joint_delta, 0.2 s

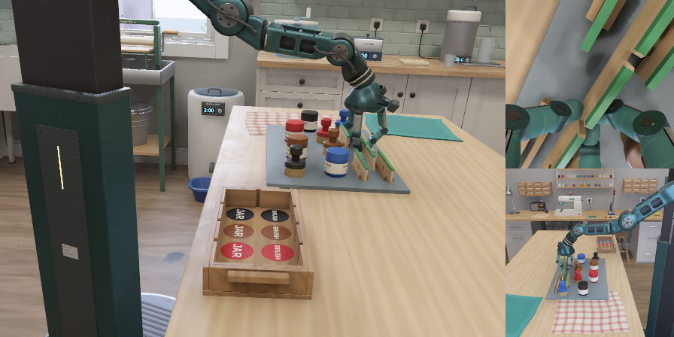R joints 78 45 39 8 -43 167, 215 -583 918, 1 -2 -100, -35 94 -2, 2, tips 0 -15 150, 6 3 151, -6 3 151. Torso joints 791. Base. Camera -877 -729 1251, 87 34 -35, 38 -92 4

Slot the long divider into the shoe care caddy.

R500477601491427511503t500510495i482490488m517490488 B500500500
